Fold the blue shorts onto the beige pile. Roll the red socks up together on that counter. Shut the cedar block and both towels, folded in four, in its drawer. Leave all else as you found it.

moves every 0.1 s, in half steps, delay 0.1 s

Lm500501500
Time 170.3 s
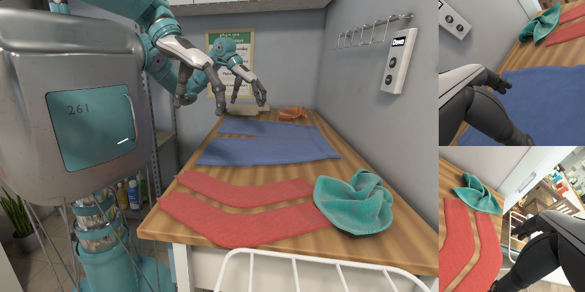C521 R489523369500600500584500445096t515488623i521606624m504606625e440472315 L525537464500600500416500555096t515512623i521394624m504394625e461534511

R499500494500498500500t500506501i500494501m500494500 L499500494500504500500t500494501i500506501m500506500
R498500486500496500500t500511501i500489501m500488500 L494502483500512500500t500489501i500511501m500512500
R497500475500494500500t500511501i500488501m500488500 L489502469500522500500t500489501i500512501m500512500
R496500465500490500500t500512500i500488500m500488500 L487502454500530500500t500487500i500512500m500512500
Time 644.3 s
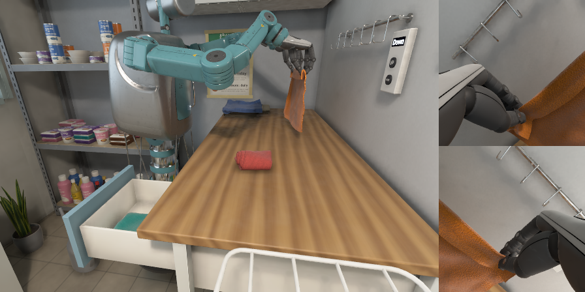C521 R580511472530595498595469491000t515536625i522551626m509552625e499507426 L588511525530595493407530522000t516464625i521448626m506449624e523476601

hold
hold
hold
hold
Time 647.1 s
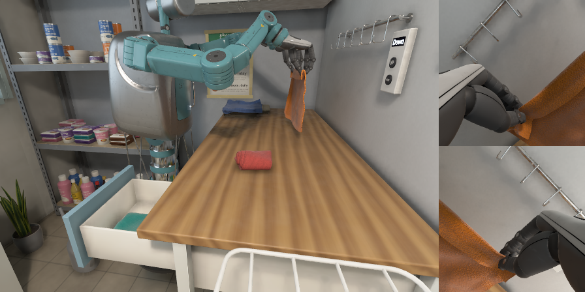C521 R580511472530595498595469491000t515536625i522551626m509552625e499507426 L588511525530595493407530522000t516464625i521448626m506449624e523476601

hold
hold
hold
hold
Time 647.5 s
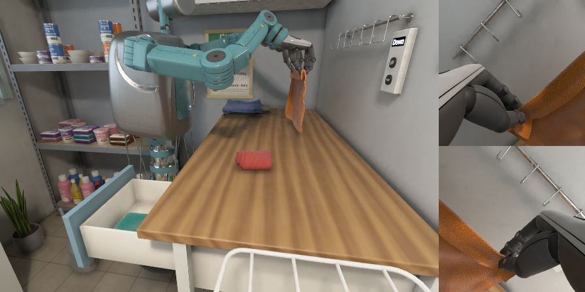C521 R580511472530595498595469491000t515536625i522551626m509552625e499507426 L588511525530595493407530522000t516464625i521448626m506449624e523476601

hold
hold
hold
hold
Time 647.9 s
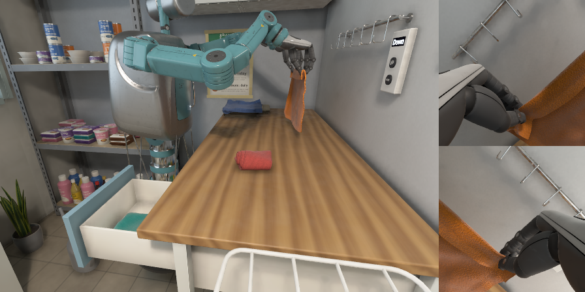C521 R580511472530595498595469491000t515536625i522551626m509552625e499507426 L588511525530595493407530522000t516464625i521448626m506449624e523476601

hold
hold
hold
hold
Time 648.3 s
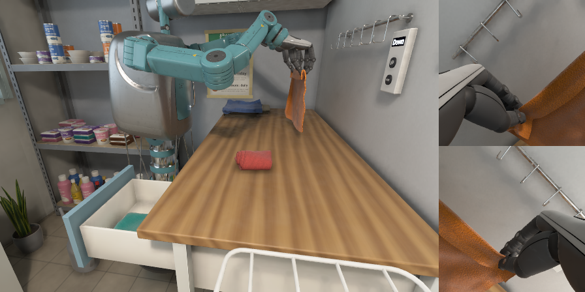C521 R580511472530595498595469491000t515536625i522551626m509552625e499507426 L588511525530595493407530522000t516464625i521448626m506449624e523476601

hold
hold
hold
hold
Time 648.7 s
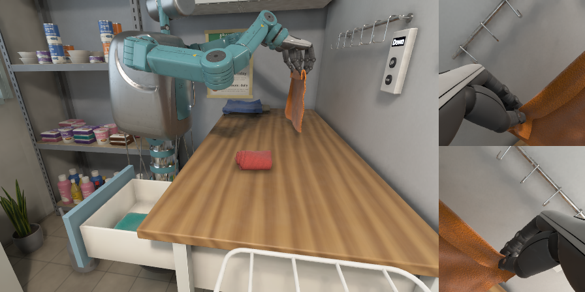C521 R580511472530595498595469491000t515536625i522551626m509552625e499507426 L588511525530595493407530522000t516464625i521448626m506449624e523476601

hold
hold
hold
hold
hold
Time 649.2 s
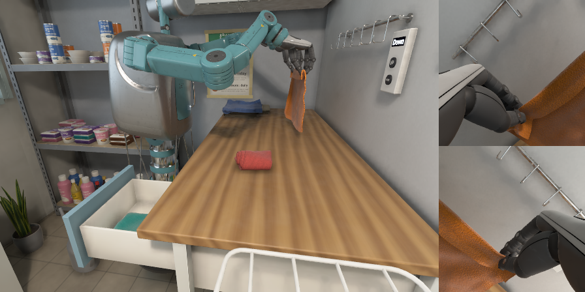C521 R580511472530595498595469491000t515536625i522551626m509552625e499507426 L588511525530595493407530522000t516464625i521448626m506449624e523476601

hold
hold
L502500500
R508506499 L508506497500502500500
R515512496 L517512494
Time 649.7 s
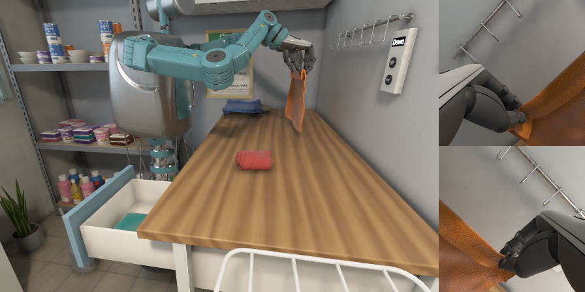C521 R580511471530595498595469491000t515536625i522551626m509552625e499507426 L589511524530595493407530522000t516464625i521448626m506449624e523477601

R519520494498502502500 L521520492502502502500
R515526492 L519526492
R507526495500502502500 L511528495500504502500e502506496
R494526497500502504500e495506493 L496526498500504502500
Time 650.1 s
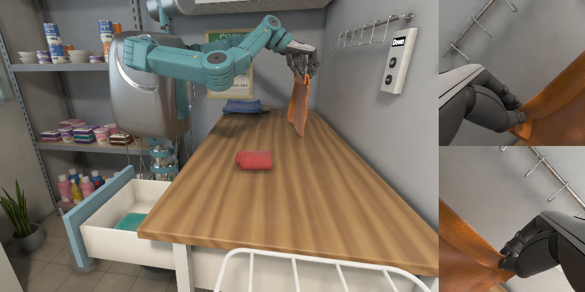C521 R583516470529596497595471490000t515536625i522551626m509552625e499509427 L592516523528596493407529524000t516464625i521448626m506449624e524479599

R473526503500502504500 L476524501500502502500
R453526507502502504500 L457526505502502504500
R441526509501502506500 L447526510501502506500
R438526511501502506500 L440526511501502506500
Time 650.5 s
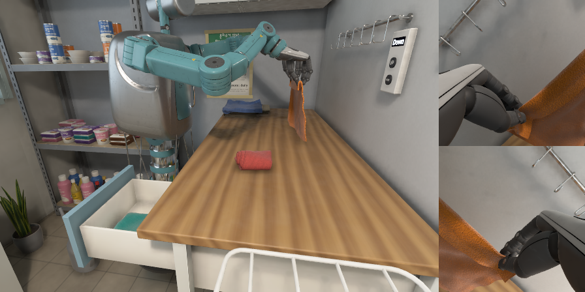C521 R574522471526597497596474488000t515536625i522551626m509552625e497512423 L585522524525597493407526526000t516464625i521448626m506449624e523480602

R440528511501500506500 L443528510501500506500
R445530510501500508500 L447530508503500506500
R449532508501500508500 L449532508503500506500
R449534510499500508500e487516488 L449536510501500508500e494504515
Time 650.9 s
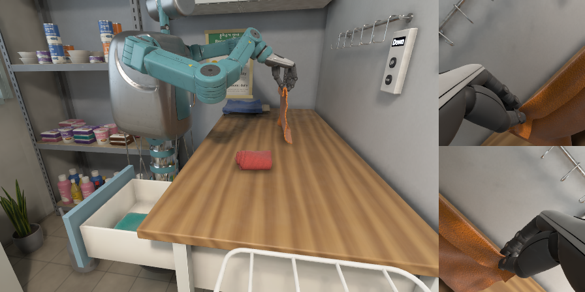C521 R562528473521598497597478488000t515536625i522551626m509552625e493518421 L573528526521598495406522526000t516464625i521448626m506449624e522482606

R449536510499500508500e487516488 L449536510501500508500
R449536510501500508500 L449534510503500506500
R449538508501500508500 L449538510503500506500
R451538509501500508500 L451538509503500508500
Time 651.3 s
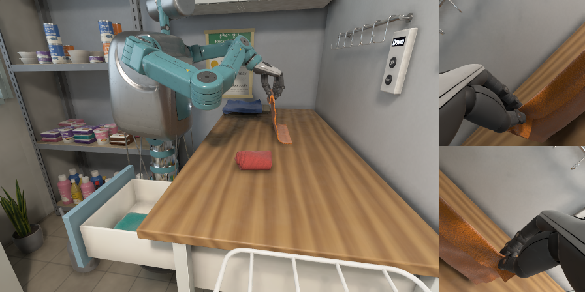C521 R551536475516599498598483488000t515536625i522551626m509552625e490522418 L561536528516599496405517526000t516464625i521448626m506449624e521484609

R451540509501502510500 L451540509503500510500
R453540509501500510500 L451542509503500510500
R453542509501500510500 L453542509503500510500
R453544509501500510500 L453542509503500510500e500512502
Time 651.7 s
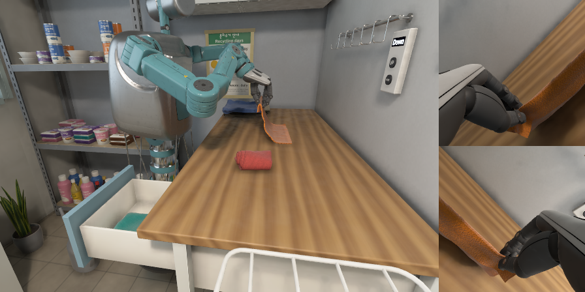C521 R540545477510600498599490488000t515536625i522551626m509552625e487527418 L551545530509600498404510527000t516464625i521449626m506449624e521488610

R455544509501500510500 L455542509503500510500e500512498
R457542509503500510500 L455544509503500510500e502518502
R459542507503500512500 L459542507503500510500e502520500
R461540508501500512500 L463540508503500510500e502516500
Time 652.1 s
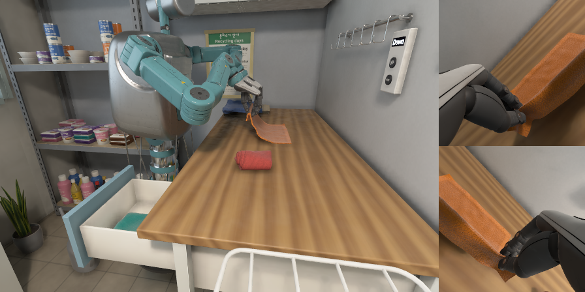C521 R530554479502600500599498488000t515536625i522551626m509551625e483533417 L541554531502600499404502526000t516465625i521449626m506450624e521492610

R463536508501500510500 L463538506503500510500
R465538508501500510500e486514498 L465538506503500510500
R469538507501500512500 L467536506503500510500
R471534505501500512500 L471534507503502510500
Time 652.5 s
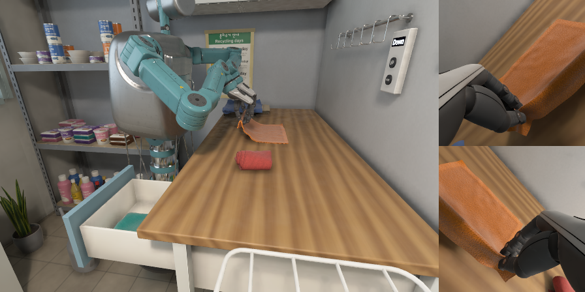C521 R523562481494600500599505488000t515536625i522551626m509551625e480536417 L533562533495600501404495526000t516465625i521449626m505450624e521495610

R475528503503500510500 L477530505503500508500
R484520502501500506500 L483520504503500506500
R492510501 L490510501502500504500
hold
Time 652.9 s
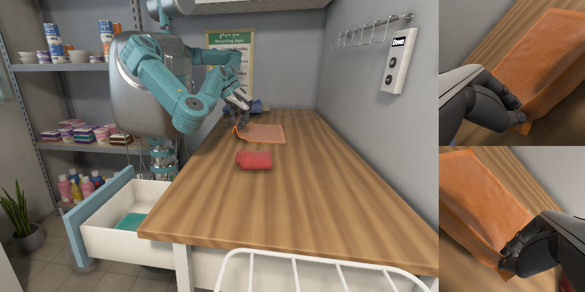C521 R519567481490599501599510488000t515536625i522551626m509551625e478538417 L529567534490599503404489527000t516465625i521449626m505450624e521498609

R500500502
hold
hold
L502500500
R500506500 L502506500
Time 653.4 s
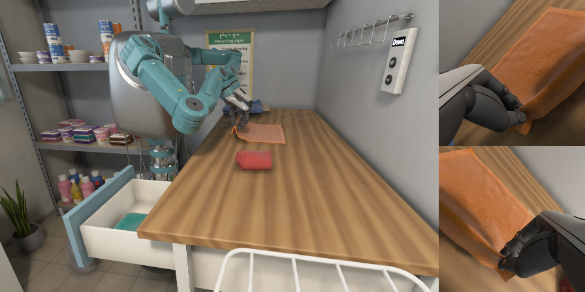C521 R519567481490599501599510488000t515536625i522551626m509551625e478539417 L529567534490599503404489527000t516465625i521449626m505450624e521498609

R502512498500500498500 L502512500498500498500
R502520498500500496500 L502520500498500496500
R502524500500500496500 L502524500499500494500
R502524500501500494500 L502524500499500494500
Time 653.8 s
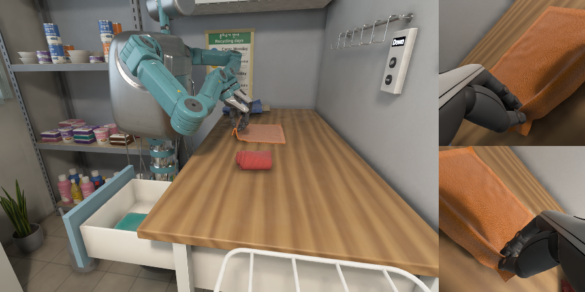C521 R519570481492600501599508488000t515536625i522551626m509551625e476540417 L530570534492600502404492527000t516465625i521449626m505450624e521501609

R500524500499502492500 L502524500499500494500
R500522500499500492500 L500522500497500492500
R500520500499500492500 L500520500497500492500
R500516498499500494500 L500514500499500494500
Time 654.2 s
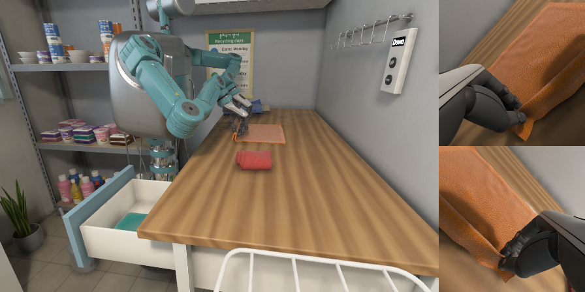C521 R519575481497600500599503488000t515536625i522551626m509551625e473542416 L530575534497600501404497527000t516465625i521449626m505450624e521505609

R500510498500500496500 L498510500498500496500
R500506500500500498500 Li496527486
hold
hold
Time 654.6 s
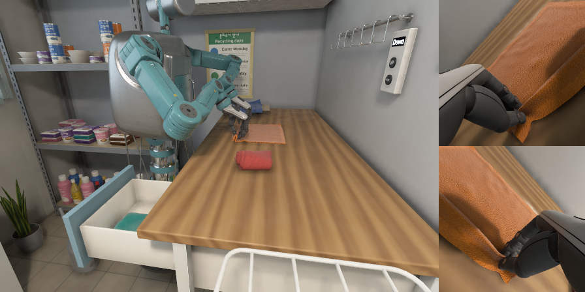C521 R520576481500600500599500488000t515536625i522551626m509551625e472542416 L530576533500600500404500527000t516465625i522449626m506450624e521506609

L500502500
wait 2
Rt504534483i497479489m496490494 Lt503467485i496523489m499508496
Rt502515494i499496497m496501498 Lt500485494i498505497m499495500
Rt500491499i499516500m497517500 Lt499508499i499484500m499483501
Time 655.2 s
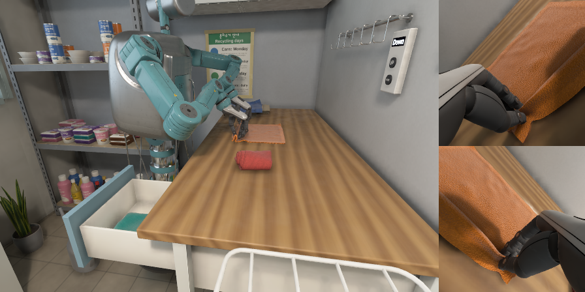C521 R519576481500600500599500488001t515536625i522551626m506552625e472543416 L530576533500600500404500527001t516465625i522450626m505450624e521506609

Rt501482500i500522500m500520500 Lt499516500i500477501m500479501
Rt501479500i499523499m500521500 Lt500518500i500476499m500479501
R500500500t500485500i500514499m500511500 Li500484498m500488500
Rt500495500i500504499m500504500 Lt500504500i500495499m500495500
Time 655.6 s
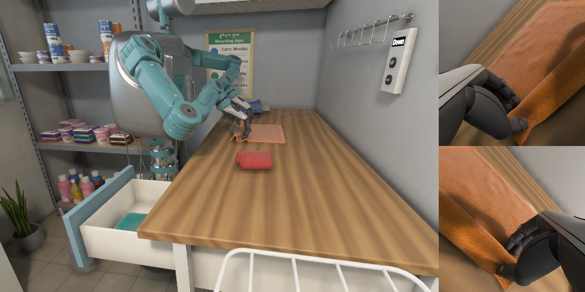C521 R519577481499600500599501488038t515520624i521573625m504573625e472543416 L530576534500600500404500527037t515480625i521428626m504427625e521507609

Rt500501500
Lm500501500
hold
hold
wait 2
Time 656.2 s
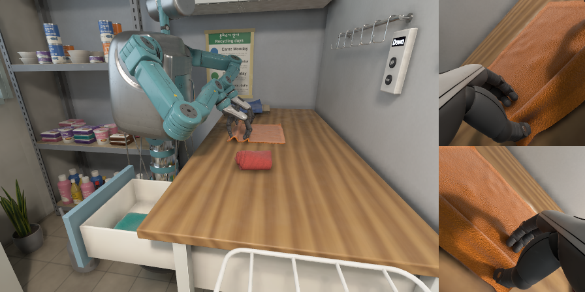C521 R519576481500600500599500487040t516519624i521575625m504575625e472543416 L530576533500600500404500527041t515481625i521425625m504425625e521507609

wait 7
R500492500 L500492500
R500484500 L502484500500500498500e504484498
R502476500500500498500 L504476500
R504472498 L504472498
R508474499 L508474497
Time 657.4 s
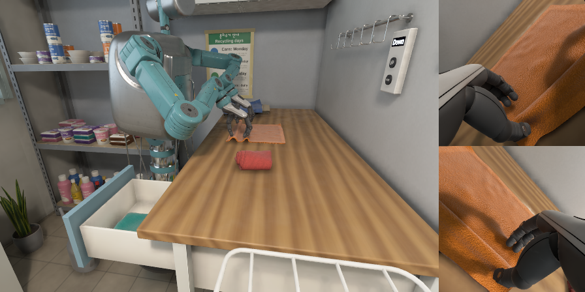C521 R520573481500600500599500487040t516519624i521575625m504575625e473542416 L530573533501600500404501527041t515481625i521425625m504425625e521503609

R514480498500502500500e516486502 L515480496
R529486495e518484502 L527486493500498500500
R543490493500502500500e518486504 L540490488500496500500
R543494493500502500500e515490506 L544494487
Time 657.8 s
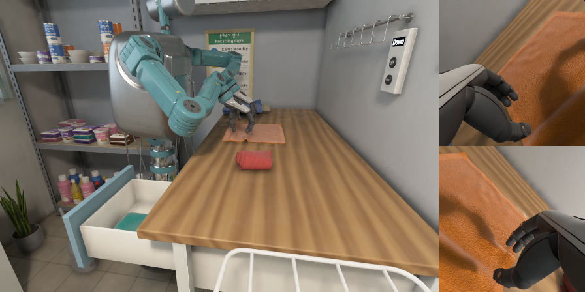C521 R524569481500600500599500487040t516519624i521575625m504575625e477539416 L535569532501600500403501526041t515481625i521425625m504425625e522501608

R539498494500502500500e513492506 L540498488500498500500
R532506498500502500500e507496507 L531506491500498500500
R527514497500502498500e503500506 L525514493
R518516498500502498500 L519516494500498500500
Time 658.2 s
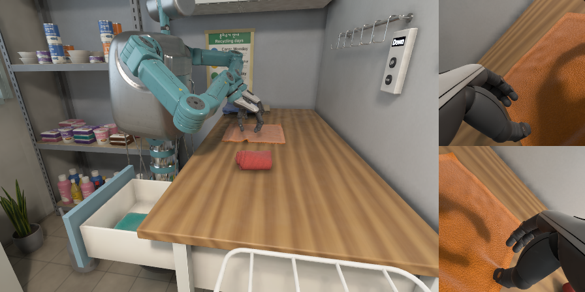C521 R532569480500600500599500485040t516519624i521575625m504575625e479538418 L542569530500600500403500524041t515481625i521425625m504425625e523500606

R512514497500502500500 L512514497
R506508499 L504508498
hold
hold
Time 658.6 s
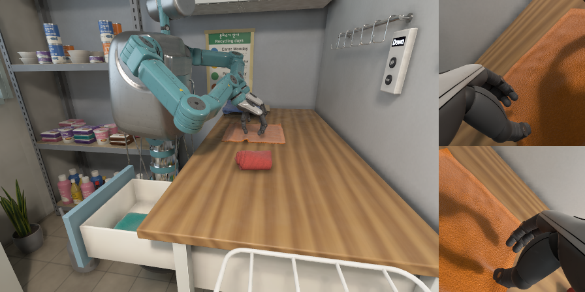C521 R535572479500600500599500484040t516519624i521575625m504575625e479538418 L545571529500600500403500523041t515481625i521425625m504425625e523501606

hold
R500510502 L498510500
R500518502 L498520500500498500500
R502524502 L498524500
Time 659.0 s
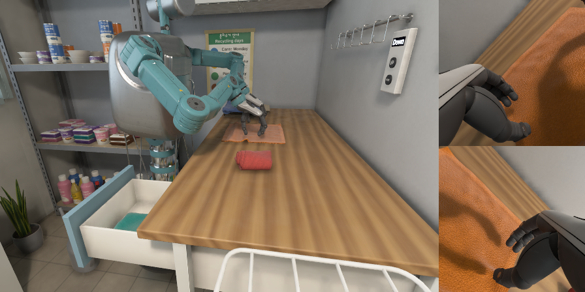C521 R534573479500600500599500484040t516519624i521575625m504575625e478539418 L544574529500600500403500523041t515481625i521425625m504425625e523503605

R502522500 L500522500
R500514500 L500514500
hold
hold
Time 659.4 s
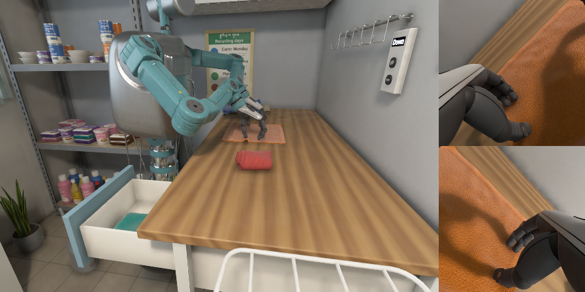C521 R535577480500600500599500484040t516519624i521575625m504575625e477540418 L544577529500600500403500522041t515481625i521425625m504425625e523505605

hold
L500502500
R500504500 L500504500
L500506500
R500504500 L500506500
L500508500
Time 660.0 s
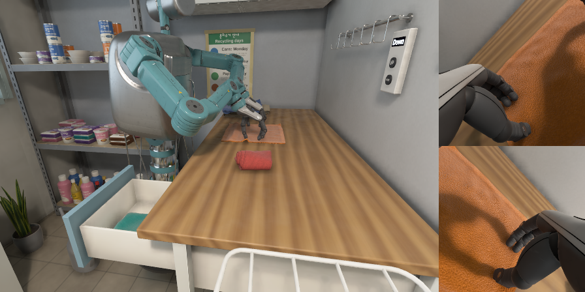C521 R535577480500600500599500484040t515519624i521575625m504575625e477540418 L544577529500600500403500522041t515481625i521425625m504426625e523505605

R500504500
hold
R500504498
Ri500500501
